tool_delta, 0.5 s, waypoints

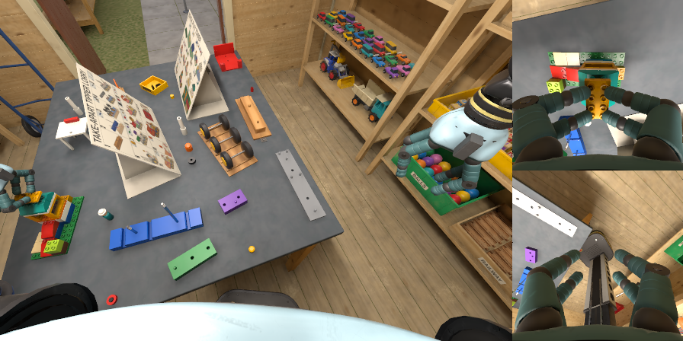R 312 336 218, -5 100 -6, 80 0 -60, 46, tips 19 -31 131, 19 31 131, -19 31 131, -19 -31 131. L -631 532 262, 4 100 -2, -17 3 98, 14, tips 18 15 108, 19 -16 109, -19 -14 109, -19 14 109. Base. Head 4 56. Camera 1463, 0 83 56, 100 0 0

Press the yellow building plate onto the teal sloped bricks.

R500500500500500500499t500500500i500500500m500500500r500500499 L501501510500500500486t500497499i500508495m500507496r500493496
